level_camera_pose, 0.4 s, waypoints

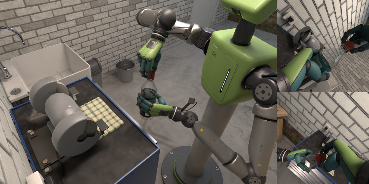R 48 446 604, -4 100 -9, -62 -9 -77, 26, tips 15 24 124, 23 65 125, 6 64 125, -10 43 56, -22 42 51. L 35 564 609, -55 -12 83, 81 18 56, 51, tips 15 -12 124, 20 -80 125, 4 -76 125, -13 -75 122, -28 -88 109. Camera 728, 0 67 74, 100 0 0
R512612401496600491438491423026t500500500i500500500m500500500r500500500l500500500 L509641402445488583581518556051t500500500i500500500m500500500r500500500l500500500

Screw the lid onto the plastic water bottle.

R512612401496599491401495487011t505531490i498484494m500488495 L508641401424485563561519577036t502474496i501516498m501507499r501505499
